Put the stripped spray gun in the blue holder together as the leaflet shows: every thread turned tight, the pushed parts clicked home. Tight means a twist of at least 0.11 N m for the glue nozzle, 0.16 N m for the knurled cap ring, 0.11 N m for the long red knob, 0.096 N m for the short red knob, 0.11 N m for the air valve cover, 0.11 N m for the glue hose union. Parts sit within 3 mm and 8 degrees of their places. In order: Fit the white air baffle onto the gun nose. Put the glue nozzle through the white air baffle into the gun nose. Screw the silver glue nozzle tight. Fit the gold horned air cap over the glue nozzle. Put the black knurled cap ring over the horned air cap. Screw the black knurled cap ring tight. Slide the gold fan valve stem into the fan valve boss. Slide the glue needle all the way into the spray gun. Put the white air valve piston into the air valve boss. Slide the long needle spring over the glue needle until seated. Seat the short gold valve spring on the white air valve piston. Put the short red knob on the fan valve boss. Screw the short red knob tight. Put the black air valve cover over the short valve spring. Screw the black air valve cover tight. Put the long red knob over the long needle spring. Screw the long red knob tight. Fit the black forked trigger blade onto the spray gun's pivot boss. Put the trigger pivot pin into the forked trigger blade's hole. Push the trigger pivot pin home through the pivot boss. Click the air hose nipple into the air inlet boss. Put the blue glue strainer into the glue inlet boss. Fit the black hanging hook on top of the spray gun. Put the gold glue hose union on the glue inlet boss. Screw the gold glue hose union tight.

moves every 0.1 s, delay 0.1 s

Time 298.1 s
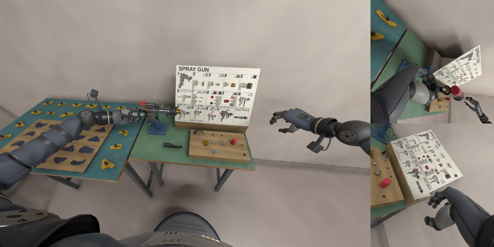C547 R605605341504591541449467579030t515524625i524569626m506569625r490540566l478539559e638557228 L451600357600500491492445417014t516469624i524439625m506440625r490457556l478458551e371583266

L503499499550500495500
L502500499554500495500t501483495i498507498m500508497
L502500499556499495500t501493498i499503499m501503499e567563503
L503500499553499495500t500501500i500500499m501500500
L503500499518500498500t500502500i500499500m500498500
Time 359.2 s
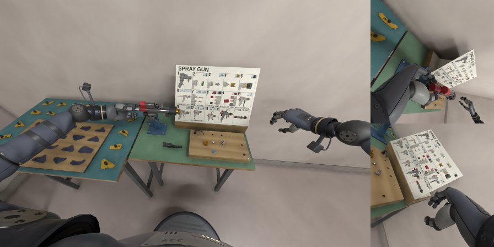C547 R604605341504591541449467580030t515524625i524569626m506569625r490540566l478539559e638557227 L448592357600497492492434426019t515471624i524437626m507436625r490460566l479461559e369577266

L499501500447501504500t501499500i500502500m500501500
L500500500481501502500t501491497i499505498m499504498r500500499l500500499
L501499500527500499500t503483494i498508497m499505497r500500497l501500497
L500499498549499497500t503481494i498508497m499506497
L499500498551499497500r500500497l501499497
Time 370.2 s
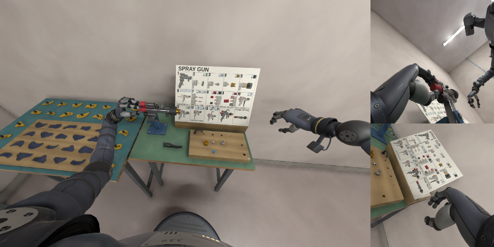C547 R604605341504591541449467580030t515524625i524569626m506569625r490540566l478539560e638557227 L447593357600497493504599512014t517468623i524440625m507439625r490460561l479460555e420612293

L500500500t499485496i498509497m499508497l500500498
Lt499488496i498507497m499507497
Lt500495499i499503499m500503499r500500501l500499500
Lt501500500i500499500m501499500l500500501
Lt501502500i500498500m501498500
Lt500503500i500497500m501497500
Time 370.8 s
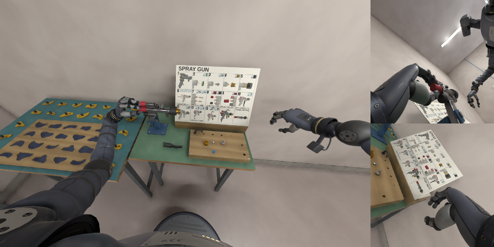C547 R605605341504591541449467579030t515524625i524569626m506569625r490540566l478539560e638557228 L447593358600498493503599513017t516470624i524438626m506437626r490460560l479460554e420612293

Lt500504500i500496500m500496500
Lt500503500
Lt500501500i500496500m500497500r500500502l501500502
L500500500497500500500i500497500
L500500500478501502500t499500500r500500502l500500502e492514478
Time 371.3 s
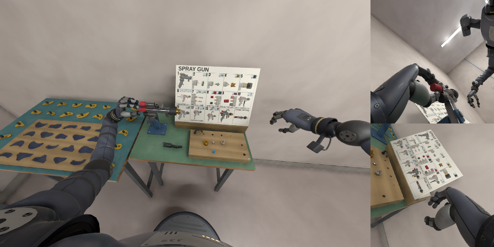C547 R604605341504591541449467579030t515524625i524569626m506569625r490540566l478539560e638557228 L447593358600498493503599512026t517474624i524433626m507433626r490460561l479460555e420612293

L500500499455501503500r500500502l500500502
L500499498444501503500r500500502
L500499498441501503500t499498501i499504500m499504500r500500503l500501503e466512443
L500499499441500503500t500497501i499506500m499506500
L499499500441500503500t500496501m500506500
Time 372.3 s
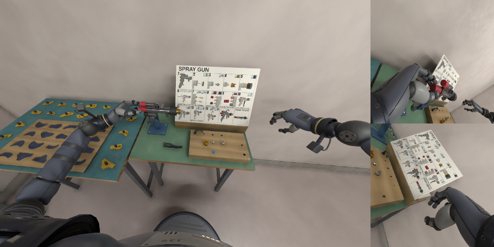C547 R605605341504591541449467579030t515524625i524569626m506569625r490540566l478539559e638557228 L447593358600498493493526404016t516469624i524438626m506437626r490460565l479461559e391612260

L500500501558499497500t501476491i498512495m499514494l501500497
L500500501559499496500i498512495r500500497l501500497e553515545
L500501501560499496500r500500497
L500500501560499496500r500500497l500500498
L500500501556499496500t498477492i497513496r500500497l500500498
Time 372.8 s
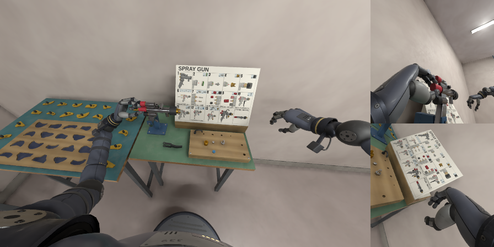C547 R604605341504591541449467579030t515524625i524569626m506569625r490540566l478539560e638557228 L447593358600498493500595469013t519467624i524439625m505439625r490460561l480461555e414620277

L499499500537500498500t495478492l500500498
L499499499515501500500t492479492r500499497l500499498
Lt490479492i498515495
Lt489479492l500499499
Lt494483494i499512496m500508496
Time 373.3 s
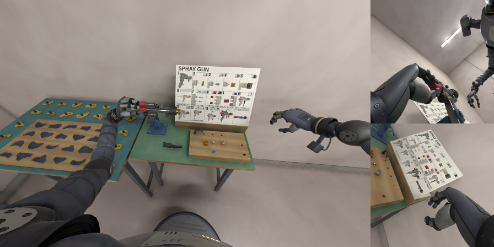C547 R605605341504591541449467580030t515524625i524569626m506569625r490540566l478539560e638557227 L448593358600498493503599513012t523466624i524438626m505441625r491459557l479460552e420612293

Lt496493498i499504499m500503499
L500500500t500501500i499499500m500499500r500500501
Lt500502500i499497500m500498500
Lt500503500i500497500m500497500
Lt499504500i500496500m500496500
Lt496506500i500496500m501494500r500500502l500501503
Lt493506501i500498500r500500504
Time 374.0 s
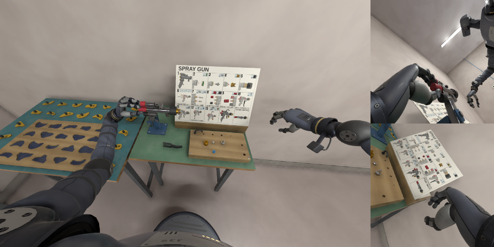C547 R604605341504591541449467579030t515524625i524569626m506569625r490540566l478539560e638557228 L448593358600498493503599513020t523469624i523433626m505436625r491459558l479460552e420612294

Lt491507501m501497500
Lt491505500m501499500l500499503
L500500500498500500500r499500502l500500503
L500500500481500501500t495502500l500500503e493513480
L500500500461500503500t498501500r500500502
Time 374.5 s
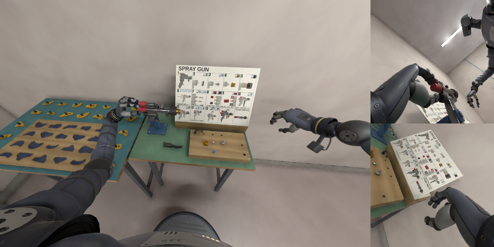C547 R604605341504591541449467580030t515524625i524569626m506569625r490540566l478539560e638557227 L447593358600498493502600508030t512477624i523432626m506432625r490459563l478460557e420612293

L500500498451501503500t501500500r500500502l500500502
L500499498451500502500t503496500i501505500m500504500r500500503l501500501
L500499499468500501500t504494500i501506500m500505500e482507468
L500500500488500500500i500506500m500505500
L500500501t502495500i500507500m500505500
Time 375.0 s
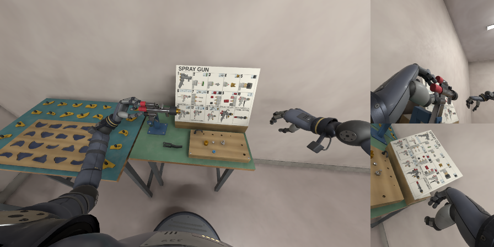C547 R604605341504591541449467579030t515524625i524569626m506569625r490540566l478539560e638557228 L447593358600498492497581441021t514473624i524437626m506436626r490459566l479461559e411621273

Lt501496500i500507500m500505500
Lt500501500i500501499m500506500
Lt501494498i499505498m500503498
Lt502481494i497511496m499508496r500500497l500500498
Lt504469488i497517493m499513492
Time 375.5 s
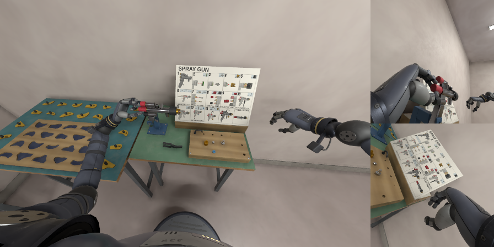C547 R604605341504591541449467579030t515524625i524569626m506569625r490540566l478539560e638557228 L447593358600498493497580440016t515471624i524440626m506439626r490459566l479461559e410621272

Lt503474490i497515494m499512494r500500497l501500497
Lt503478492i497514495m500510495r500500497
Lt503478492r500500497l501500498
L500500500502500500500r500500497l500500498
L500500500516499499500
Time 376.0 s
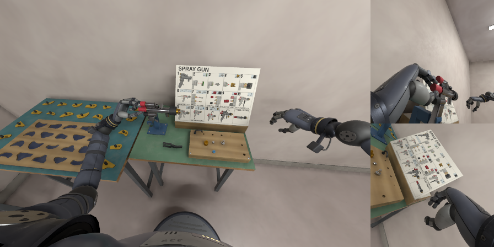C547 R604605341504591541449467579030t515524625i524569626m506569625r490540566l478539559e638557228 L447593358600498493497580441014t515469624i525440626m506440625r490460561l479460555e410621272

L500500500532499498500r500500497l500500498
L500500500540500498500t502475491i497516494m499512495l500499498
L500500500540500498500t500472488i496519492m499512494r500499497l500499498
L500500499534500498500t497470487i496521491m500512494l500499498
L500500499527500498500t494470487i496522491
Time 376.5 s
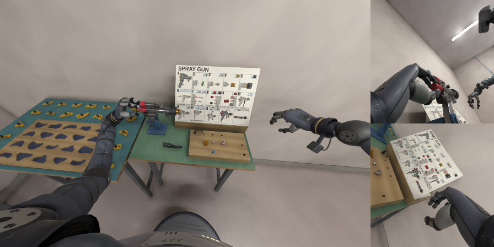C547 R604605341504591541449467580030t515524625i524569626m506569625r490540566l478539560e638557227 L447593358600498493502600502012t522468624i523438626m505443624r490459557l479459552e420614291

L499500499516500499500t493471487m501510495r499499499l500499499
Lt490471487m500509495
hold
Lt488471487i497524490m500508495r500498499
L499500499500500500500
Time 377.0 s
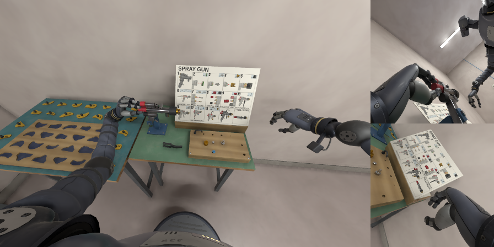C547 R604605341504591541449467580030t515524625i524569626m506569625r490540566l478539560e638557227 L447593358600497493504599516011t524467623i523438626m505444624r490458556l478458551e420611295

Lt486471487i496523491
hold
Lt485471486i494521491
L500500500500500500500
Lt484472487m501509495
hold
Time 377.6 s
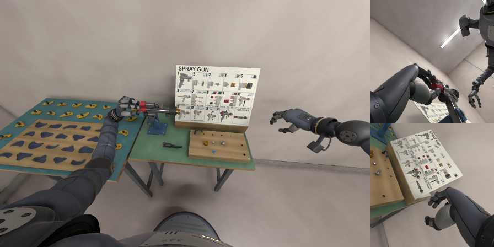C547 R604605341504591541449467579030t515524625i524569626m506569625r490540566l478539560e638557228 L448593358600497494504599514010t523467623i526439626m505443624r490457556l478458551e421612294

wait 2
Lt492485495i497511497m500505498
Lt500499500i499500500m499500500
Lt500501500i500499500m500498500
Lt499503500i500498500m500497500
Lt499504500i500497500m501496500
Lt496508500i500491499m500491500r500501502l500501501
Lt493509501i498493499m501489501r500504504l501503503
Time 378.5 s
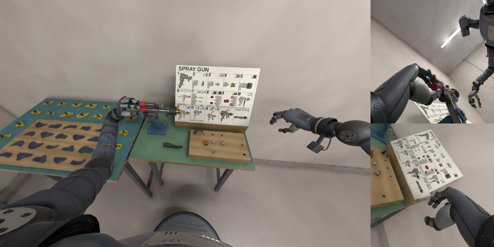C547 R604605341504591541449467579030t515524625i524569626m506569625r490540566l478539560e638557228 L448593358600497494504599515018t524470624i526435627m505439624r490457556l478458551e421611295

Lt491509501i498496499m501493501r500501505l501502505
L500500500t491506500i498500499r500501503l500501503
Lt492505500i499501500r500499505l500500502
L494500500500500502500t498496500i499502500m500501500r500501505l500500504
L482500499499500504500t502483498i499507499m500506498r500500503l501500503
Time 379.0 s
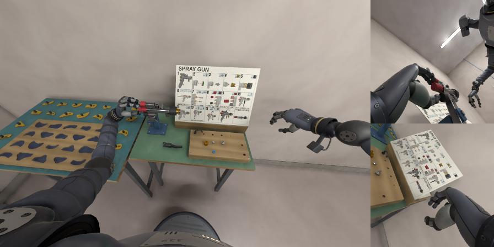C547 R604605341504591541449467579030t515524625i524569626m506569625r490540566l478539560e638557228 L447593358600497494504599515034t513480624i524430625m506431625r490459561l478461555e421611295

L475502497494498508500t505471493i498512497m500512496r500500498l501499500
L477507494488495514500t505467488i498516495m499515494l501499497
L483513489484492517500t500504501i501499501m500499501r500501502l500500501
L490518483483490517500t498518506i502493503m500492504r500501503l500501503
L497523479482489515500r500500502l500501503
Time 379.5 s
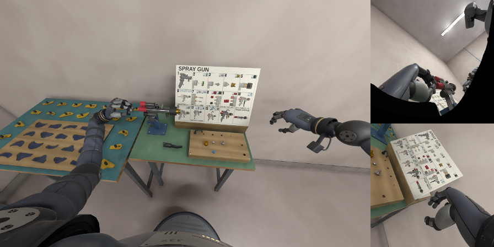C547 R605605341504591541449467579030t515524625i524569626m506569625r490540566l478539560e638557227 L437597356599517499483599499000t517452618i522442623m506443621r490460563l479460556e410613286

L503525478482488514500r500500501
L509527477483487514500i500499500e485513443
L515527476484485513500r500500501e488510441
L520526476484484513500
L524524478485484513500
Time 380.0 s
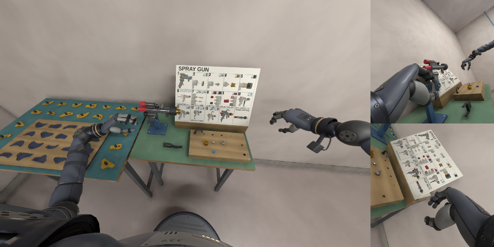C547 R605605341504591541449467579030t515524625i524569626m506569625r490540566l478539560e638557227 L440612345589545511462584461022t515471624i524435625m506434625r490460566l479461559e401621256

L529522480485483513500
L532519482486483513500
L532515486488484513500
L529510490490485511500e484486484
L527507492492487510500e488490494
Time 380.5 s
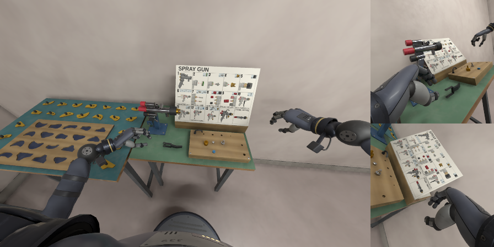C547 R604605341504591541449467579030t515524625i524569626m506569625r490540566l478539560e638557228 L454624335568570520461558429022t515471624i524435625m506434625r490460566l479461559e396619233

L528506493492488510500e502502501
L528505495492488510500e522517504
L528504498493487511500
L531503500492486513500
L535502501490484515500
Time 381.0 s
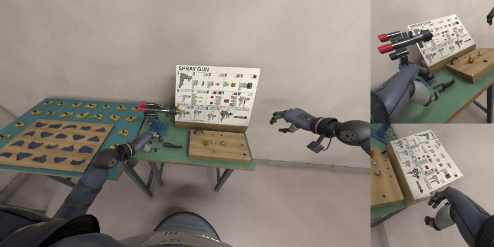C547 R604605341504591541449467580030t515524625i524569626m506569625r490540566l478539560e638557228 L469628331548585522471540413022t515472624i524435625m506434625r490460566l479461559e403623233

L535501504489482517500
L534500506489483518500e558513544
L531500507490484518500e541502555
L526501509490484519500e532495560
L519504509490484519500e528490557
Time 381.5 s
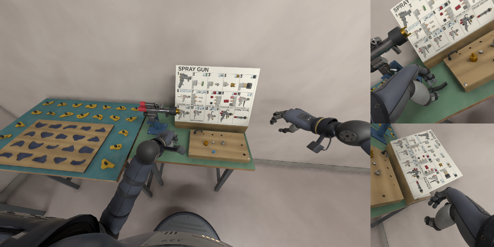C547 R604605341505591541449467580030t515524625i524569626m506569625r490540566l478539560e637557228 L487629333514598514491516402022t515472624i524435625m506434625r490460566l479461559e434633252

L513507509490486518500e528488544
L507509506493491512500
L502508503497496505500
L499505501
hold
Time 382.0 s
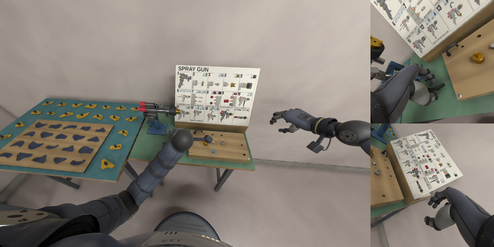C547 R604605341504591541449467580030t515524625i524569626m506569625r490540566l478539560e637557227 L492633336487599501510503401022t515472624i524435625m506434625r490460566l479461559e446629270

L499501500
hold
hold
hold
L499507504
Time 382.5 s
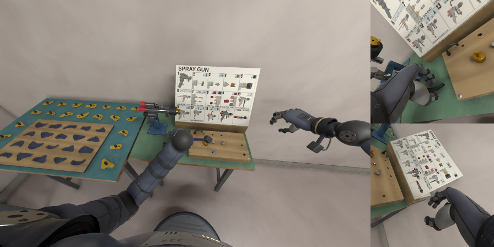C547 R604605341504591541449467579030t515524625i524569626m506569625r490540566l478539560e638557228 L492634336487599501510503401022t515472624i524435625m506434625r490460566l479461559e446630270

L498514507500501500500
L498519507
L498519506t500496500i500504500m500505500
L498514504t500495500i500505500
L498507501500500500500t500495500i500505500m500506500
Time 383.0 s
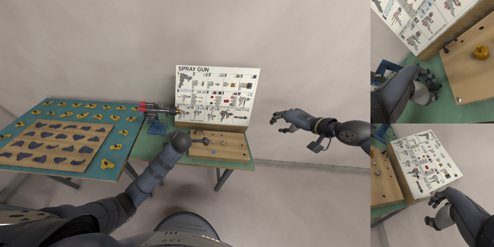C547 R604605341504591541449467579030t515524625i524569626m506569625r490540566l478539560e638557227 L491641339487599501509502400020t515471624i524435625m506435626r490460566l479461559e444630268

L499503500t500496500i500506500m500506500
Lt500496500i500506500m500505500
Lt500496500i500506500m500506500
Lt500496500i500506500m500506500
Lt500499499i499502499m500501499
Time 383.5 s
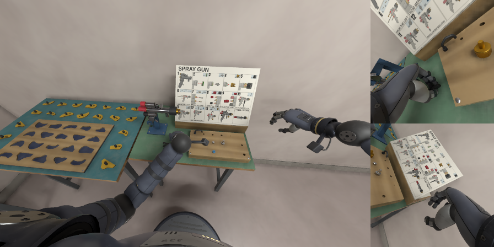C547 R604605341504591541449467579030t515524625i524569626m506569625r490540566l478539560e638557228 L491643339487599501509502400005t515464625i524444626m506444626r490460566l479461559e443630268

Lt501492497i499504498m500503497r500500499
Lt502485495i498505497m500505496r500500497l501500498
Lt502481493i498508497m500508496
Lt502483494r500500497l501500497
Lr500500497l501500497
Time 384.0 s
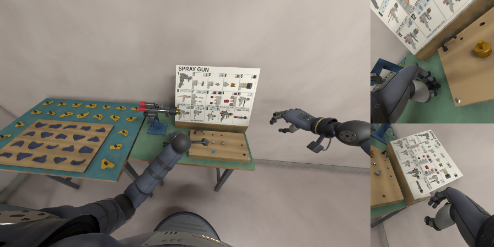C547 R604605341504591541449467579030t515524625i524569626m506569625r490540566l478539560e638557228 L491643339487599501509502400002t515463624i524445625m507445625r490460564l479461558e443630268

L500499500r500500497
L500493500501501502500r500500497l500500498
L501487499503502506500r500500497l500500498
L505487498506503513500
L508490498510505519500r500499498l500499498
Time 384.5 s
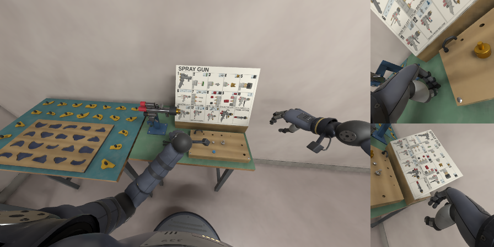C547 R604605341504591541449467579030t515524625i524569626m506569625r490540566l478539560e638557227 L491640339483599503508505400002t515463624i524446625m507445625r490460560l479461554e444630269

L510491497512506522500
L511491496512507522500e502494515
L513490495513507521500r499499499l500499499
L514490495515507520500
L515490495515507519500
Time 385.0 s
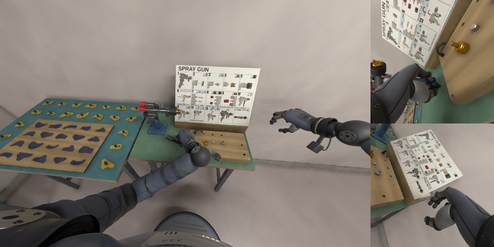C547 R604605341504591541449467580030t515524625i524569626m506569625r490540566l478539559e638557228 L495634338449582528490527404002t515463624i524446625m507445625r490459558l479460552e445627276

L514491496516507519500r500499499l500499499e505498504
L513491496516508518500e503501498
L512491496516510517500e498500500
L509491496517511516500
L504492498518512515500
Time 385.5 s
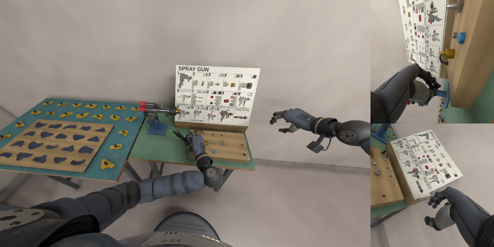C547 R604605341504591541449467579030t515524625i524569626m506569625r490540566l478539560e638557228 L502627337433547557464546419002t515463624i524446625m507445625r490458556l478458551e447626278

L498493499517513514500
L491494501516515514500
L483495503515517513500
L475497506513519512500
L467498509510520511500e435470513
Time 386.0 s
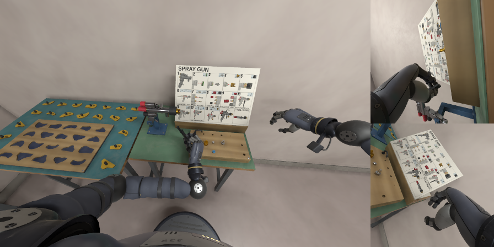C547 R604605341504591541449467579030t515524625i524569626m506569625r490540566l478539560e638557228 L500622338445507583432554450002t515463624i524446626m507445625r490458556l478458551e430622283

L461499510507521511500e431461511
L458500512503522512500
L457500514499522512500
L462499515496521513500
L469499514494519514500
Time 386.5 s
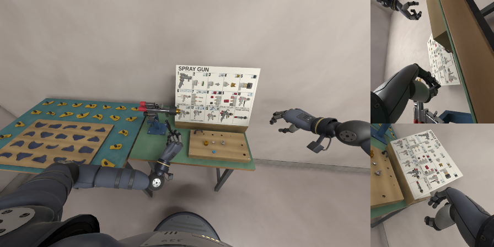C547 R604605341504591541449467579030t515524625i524569626m506569625r490540566l478539560e638557227 L482621344483490598409540488002t515463624i524446626m507445625r490458556l478458551e394600287

L479498514493515513500
L489496514493511511500
L496496512495507507500
L499497509
L500499505
